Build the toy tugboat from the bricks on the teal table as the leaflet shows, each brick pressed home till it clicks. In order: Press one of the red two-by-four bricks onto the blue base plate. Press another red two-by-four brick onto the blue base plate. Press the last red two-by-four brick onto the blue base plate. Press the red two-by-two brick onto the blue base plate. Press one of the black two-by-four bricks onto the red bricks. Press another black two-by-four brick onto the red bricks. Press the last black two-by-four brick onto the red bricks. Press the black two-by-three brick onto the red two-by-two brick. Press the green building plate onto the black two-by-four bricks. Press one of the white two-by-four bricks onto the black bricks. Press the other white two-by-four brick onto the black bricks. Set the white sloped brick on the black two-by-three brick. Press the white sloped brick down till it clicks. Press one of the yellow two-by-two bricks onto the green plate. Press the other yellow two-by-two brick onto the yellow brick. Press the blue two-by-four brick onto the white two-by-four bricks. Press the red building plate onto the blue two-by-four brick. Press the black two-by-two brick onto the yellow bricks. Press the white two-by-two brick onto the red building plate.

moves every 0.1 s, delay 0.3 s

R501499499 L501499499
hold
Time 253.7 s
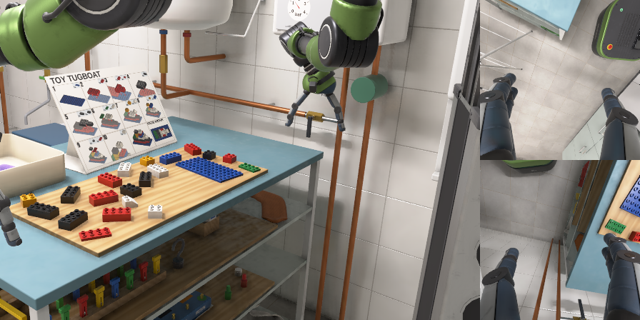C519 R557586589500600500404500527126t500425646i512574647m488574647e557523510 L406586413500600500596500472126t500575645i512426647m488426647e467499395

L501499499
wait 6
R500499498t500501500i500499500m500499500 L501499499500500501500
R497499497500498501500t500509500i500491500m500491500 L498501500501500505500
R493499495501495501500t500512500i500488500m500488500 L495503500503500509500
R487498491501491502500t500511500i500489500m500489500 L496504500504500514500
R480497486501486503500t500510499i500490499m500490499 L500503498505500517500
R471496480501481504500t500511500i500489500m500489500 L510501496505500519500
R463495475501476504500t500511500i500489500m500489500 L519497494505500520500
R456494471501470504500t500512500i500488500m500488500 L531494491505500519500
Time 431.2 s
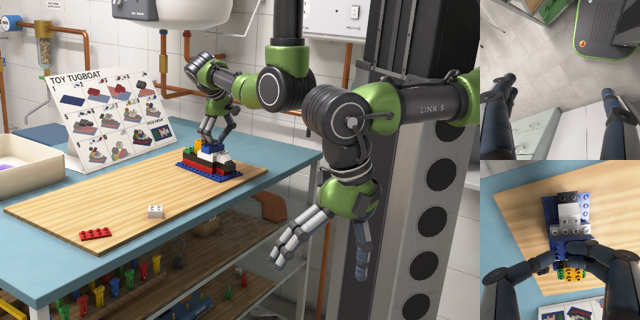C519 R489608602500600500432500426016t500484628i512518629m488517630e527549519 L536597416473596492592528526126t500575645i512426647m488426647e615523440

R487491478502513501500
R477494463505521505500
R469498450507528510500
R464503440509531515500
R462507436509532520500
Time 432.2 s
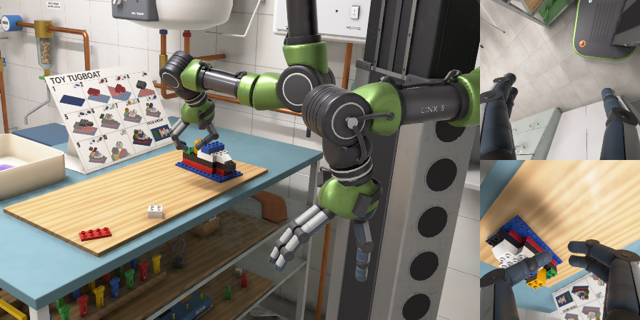C519 R468606572478596519406484471022t500480629i512519631m488519631e540547518 L536597416473596492592528526126t500575645i512426647m488426647e615523440

R467513425479525511500
R468513424476526507500
R468512423475528503500
R468513423475531498500
R466512423476534493500
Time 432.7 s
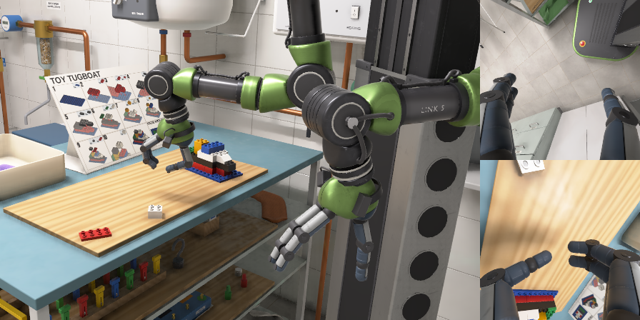C519 R452612542464593510408463511022t500480629i512519631m488519631e541548524 L536597416473596492592528526126t500575645i512426647m488426647e615523440

R466512424479537486500
R465512424484540480500
R467511428489540477500
R470510434494538477500
R476507447498532481500
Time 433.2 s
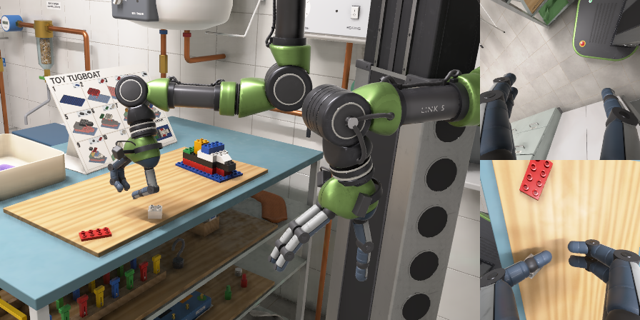C519 R438617512475597499424481562022t500480629i512519631m488519631e524550527 L536597416473596492592528526126t500575645i512426647m488426647e615523440

R484504463500523486500
R491502478500515492500
R496500489
hold
hold
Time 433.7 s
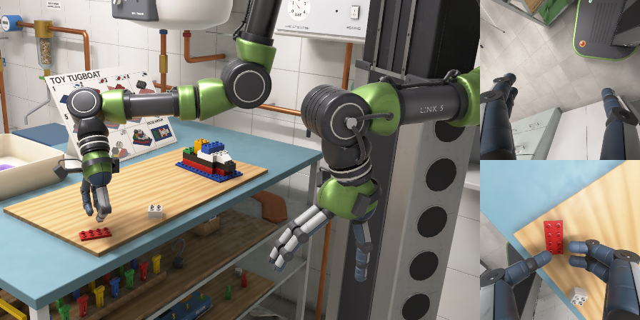C519 R429620493499600501453499588022t500480629i512519631m488519631e504548524 L536597416473596492592528526126t500575645i512426647m488426647e615523440

R500500500
hold
hold
hold
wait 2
R501500501
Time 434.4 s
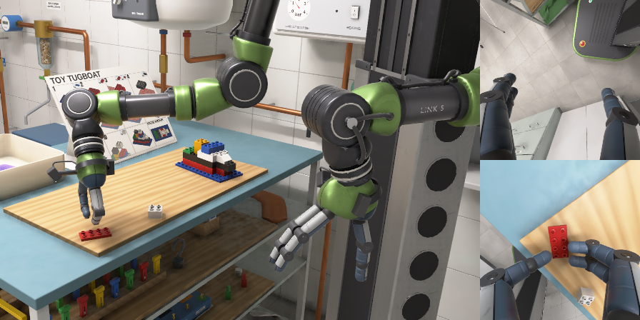C519 R428620492500600500456500590022t500480629i512519631m488519631e503548524 L536597416473596492592528526126t500575645i512426647m488426647e615523440

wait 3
R500506501
R501512502
R501516502
R501516501
R500513500
R500510500t500504500i500496500m500496500
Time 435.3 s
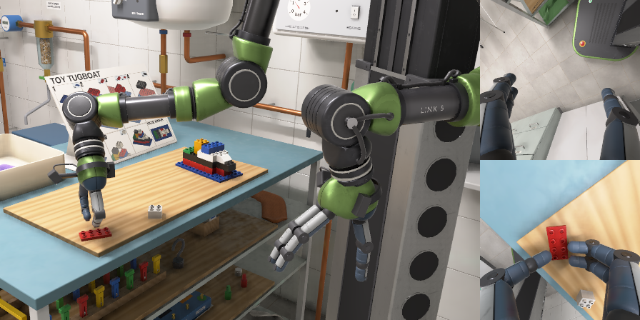C519 R428624492500600500456500590022t500480629i512519631m488519631e503548524 L536597416473596492592528526126t500575645i512426647m488426647e615523440

R500507500t500505500i500495500m500495500
Ri500495500m500495500
Rt500505500i500495500m500495500
Rt500501500i500499500m500499500
Rt500504498i500497498m500497498
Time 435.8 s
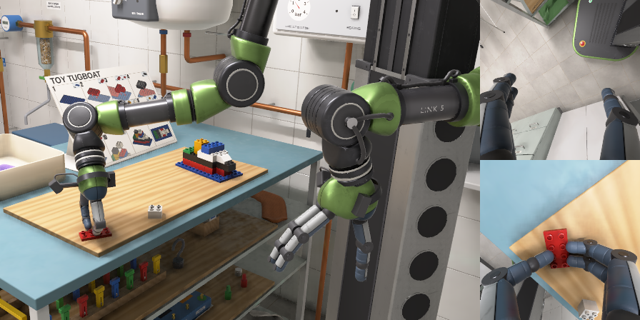C519 R428628492500600500456500590015t500483629i512515631m488515631e502548523 L536597416473596492592528526126t500575645i512426647m488426647e615523440

Rt500507495i500494496m500494496
Rt500510494i500493496m500492496
Rm500492496
R501498500
R501493501
R502484504500502500500
R505474511500506500500
R511471525500514500500
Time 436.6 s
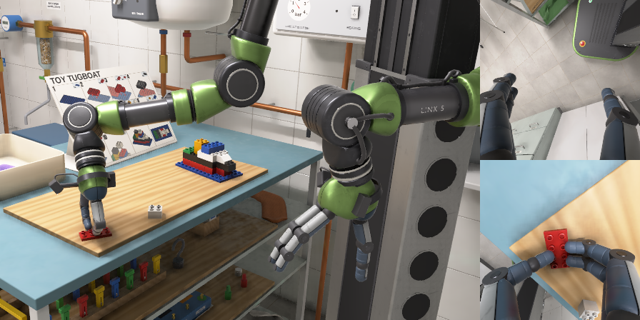C519 R428627492500600500456500590014t500483629i512515631m488515631e502548523 L536597416473596492592528526126t500575645i512426647m488426647e615523440

R519473543500525500500
R525478558500536500500
R530482568500543500500
R532484573500548500500
R532485575501551500500
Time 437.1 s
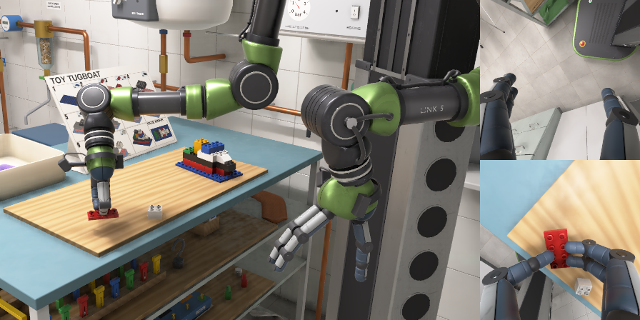C519 R433617504500600500478500598014t500483629i512515631m488515631e515550527 L536597416473596492592528526126t500575645i512426647m488426647e615523440

R532486576501553500500
R532487576501555500500
R532487577501556500500
R533487576501557499500
R535487575501558499500
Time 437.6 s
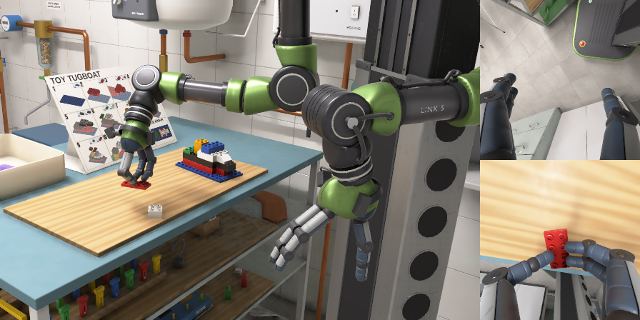C519 R447611533500600499546501589014t500483629i512515631m488515631e536549522 L536597416473596492592528526126t500575645i512426647m488426647e615523440

R537488574501558499500
R540488573502558499500
R543488572502559499500
R545488570502559499500
R546490569501558499500
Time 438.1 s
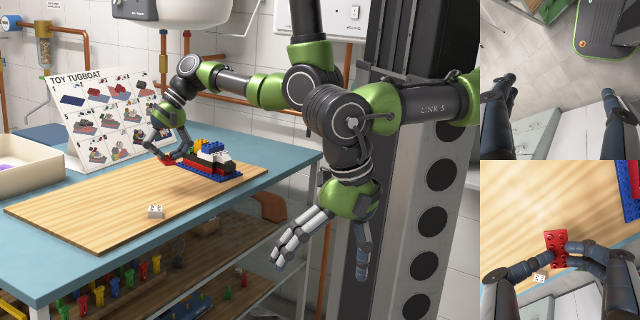C519 R462606563500600498596501528014t500483629i512515631m488515631e540546509 L536597416473596492592528526126t500575645i512426647m488426647e615523440

R543492565501554499500
R539496559501548499500
R531499548502539499500
R522501534502527499500
R513502520502516499500
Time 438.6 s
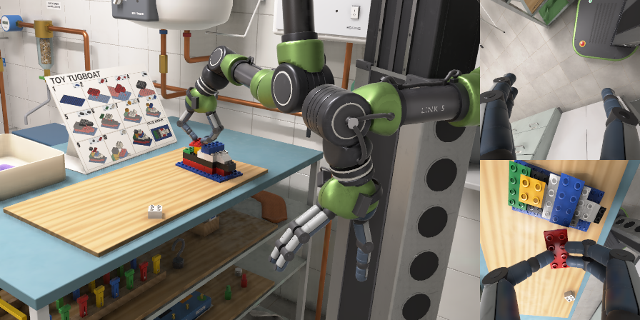C519 R480602589499600498588500453014t500483629i512515631m488515631e532546504 L536597416473596492592528526126t500575645i512426647m488426647e615523440

hold
hold
hold
hold
hold
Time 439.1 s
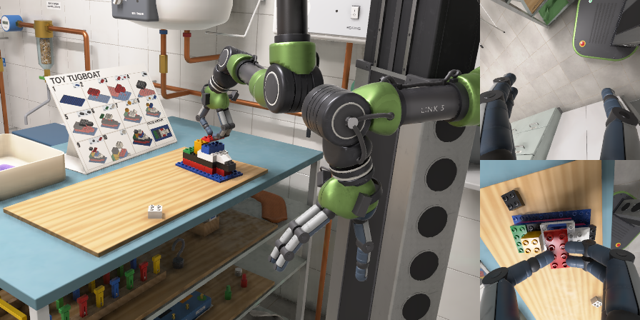C519 R486602598500600500574500433014t500483629i512515631m488515631e530547505 L536597416473596492592528526126t500575645i512426647m488426647e615523440

R500500500
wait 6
R499500499
hold
hold
hold
R500502499500502500500
R500505498500503500500
R500507498
R500507499
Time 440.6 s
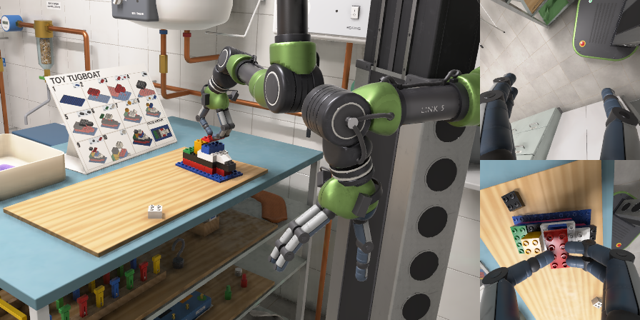C519 R486602598500600500574500433014t500483629i512515631m488515631e530547505 L536597416473596492592528526126t500575645i512426647m488426647e615523440

R499506500
R499505500
R499504499
R499504499
R500505499
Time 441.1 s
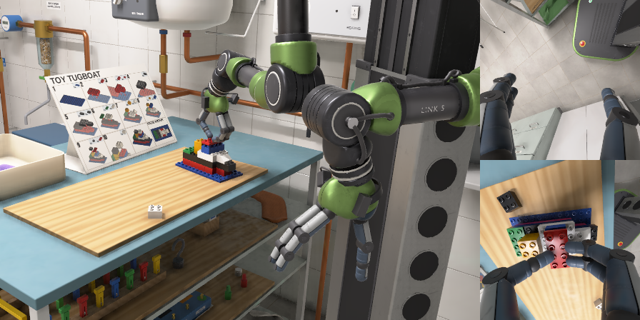C519 R486605597500600500572500431014t500483629i512515631m488515631e530547505 L536597416473596492592528526126t500575645i512426647m488426647e615523440

R500509500
R500513500
R501516500
R501517499
R501517499
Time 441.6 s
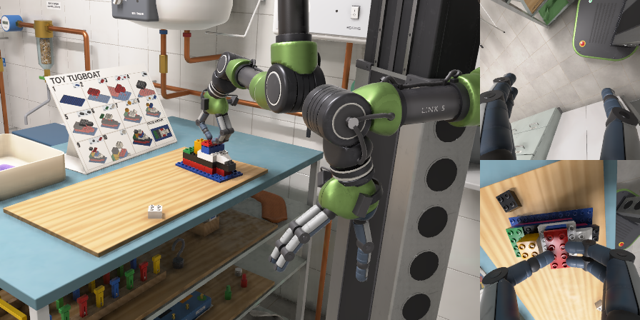C519 R486606598500600501572501431015t500484629i512515630m488516631e530547505 L536597416473596492592528526126t500575645i512426647m488426647e615523440

hold
hold
hold
R501510499
R501504499
R501500499
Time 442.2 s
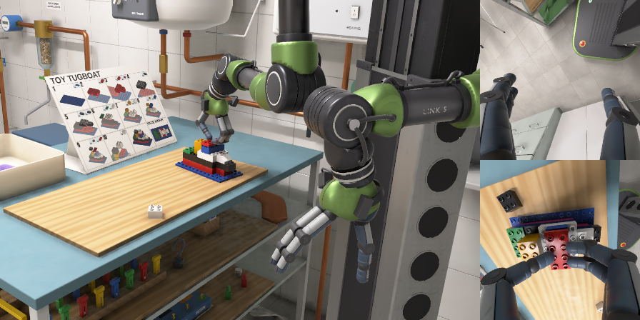C519 R486606598499600502572502431015t500484627i512516629m488516629e530547505 L536598415473596493592528526126t500575645i512426647m488426647e615523440

R501496499
R501495500
R501494500
hold
R501497500
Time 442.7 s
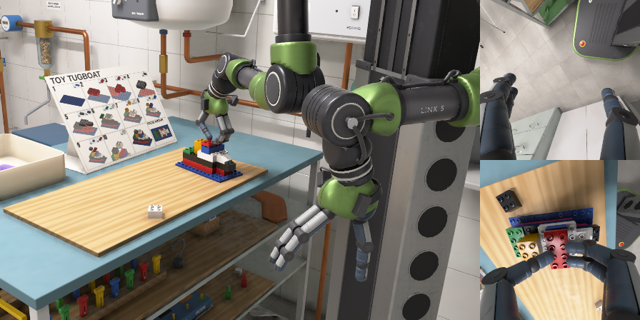C519 R486606598500600500572500431015t500484629i512515630m488515631e530547505 L536597416473596492592528526126t500575645i512426647m488426647e615523440

hold
R500500500
R500501500
hold
R500502500
hold
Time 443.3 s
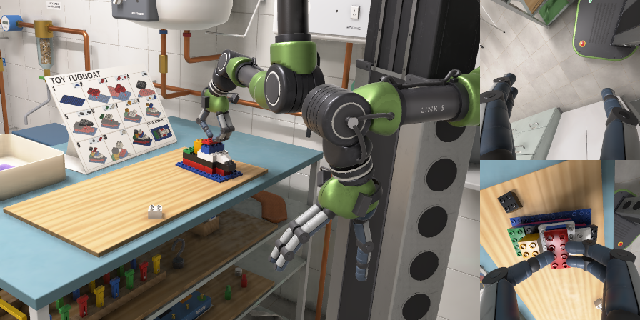C519 R486605598500600500572500431014t500484629i512515630m488515631e530547505 L536597416473596492592528526126t500575645i512426647m488426647e615523440

R500502500
hold
R500503499
R500504499
R500508499
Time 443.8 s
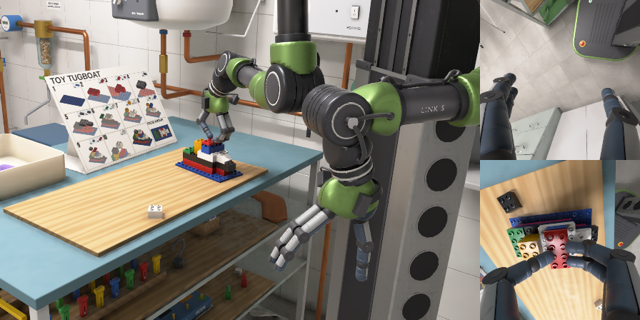C519 R486605598500600500572500431014t500484629i512515630m488515631e530547505 L536597416473596492592528526126t500575645i512426647m488426647e615523440

R500510500
R500513500
R500516500
R500516499
hold
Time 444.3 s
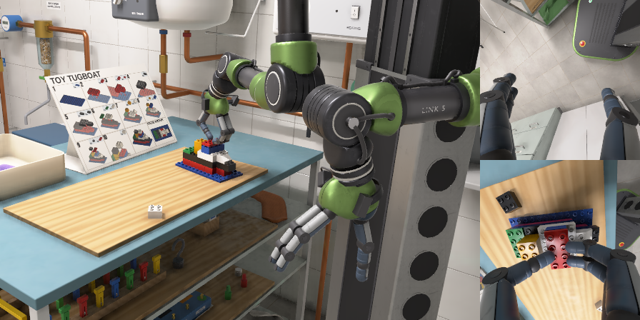C519 R486606598499600501572501431015t500484628i512516630m488516631e530547505 L536597416473596492592528526126t500575645i512426647m488426647e615523440

hold
hold
R500508499t500507497i500494498m500493498
R500503499t500502499i500498499m500498499
R500501499t500499500i500501500m500501500
R500499500t500498500i500502500m500502500
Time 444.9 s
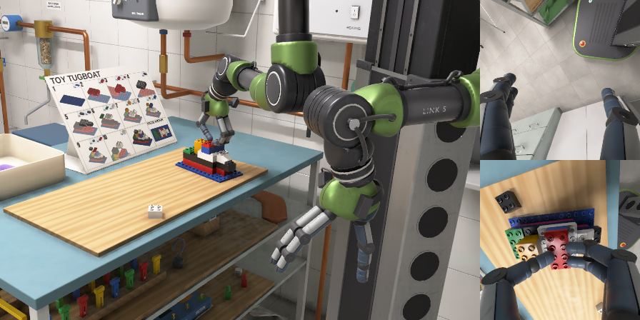C519 R486607598499600501572502431015t500484628i512516629m488516630e530547505 L536598416473596493592528526126t500575645i512426647m488426647e615523440

R500497500
R500496500
R500492501
R500490505500499500500t500499502i500501501
R497489519500495500500m500501501
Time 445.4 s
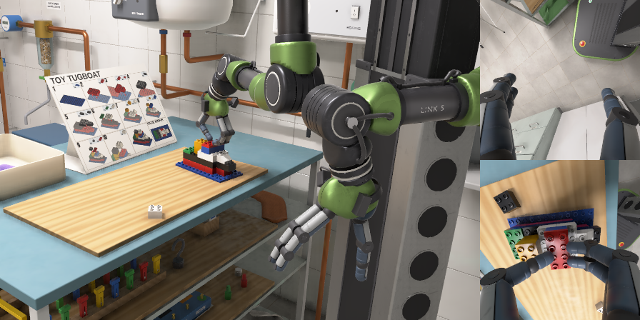C519 R486607598500600500572500431018t500482627i512517629m488517630e530547505 L536597416473596492592528526126t500575645i512426647m488426647e615523440

R494492534500490500500t500499502
R491503552500485500500
R489516562500482500500t500499500
R490529562500482500500
R491535554500484500500
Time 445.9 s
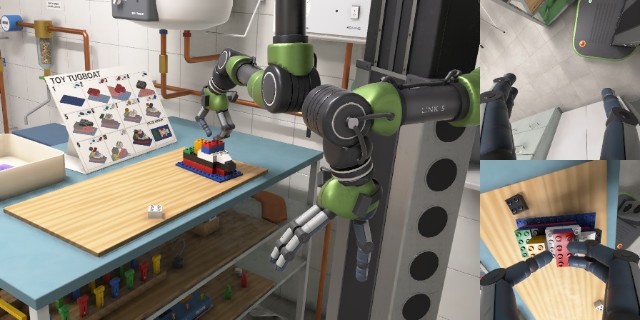C519 R485604604500600500576500436020t500481629i512518630m488518631e526549514 L536597416473596492592528526126t500575645i512426647m488426647e615523440

R494531539500488500500
R496523525500492500500
R498512513
R499505505
hold
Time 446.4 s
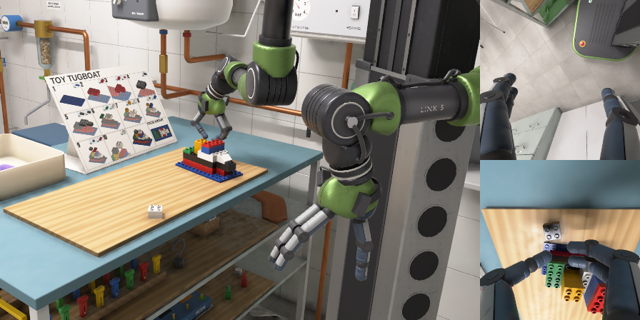C519 R482615626500600499589499454021t500480629i512518630m488518631e519549536 L536597416473596492592528526126t500575645i512426647m488426647e615523440

hold
hold
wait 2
R500506499
R500512499
R500516499
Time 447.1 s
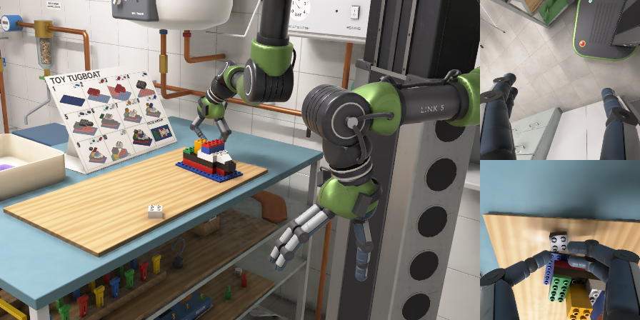C519 R482617629500600500590500456021t500480629i512518630m488518631e519549538 L536597416473596492592528526126t500575645i512426647m488426647e615523440

R501516499
R501514499
R501511499t500504500i500496500m500496500
R500507499t500505500m500495500
Rt500505500i500495500m500495500
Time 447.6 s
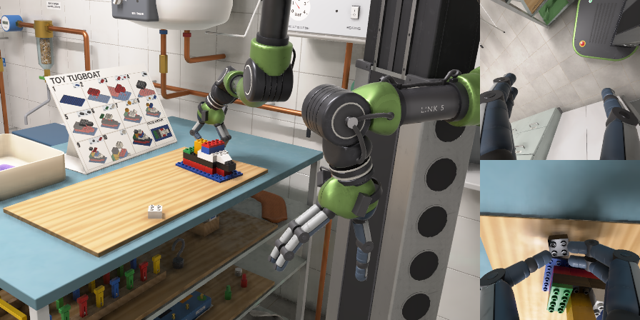C519 R482623628500600499590499456021t500480629i512518630m488518631e518549539 L536597416473596492592528526126t500575645i512426647m488426647e615523440

Rt500505500i500495500m500495499
Rt500501499i500499499m500498499
R500502499500501500500t500505496i500496497m500495497
Rt500509494i500493496m500493496
Rt500510494m500492496
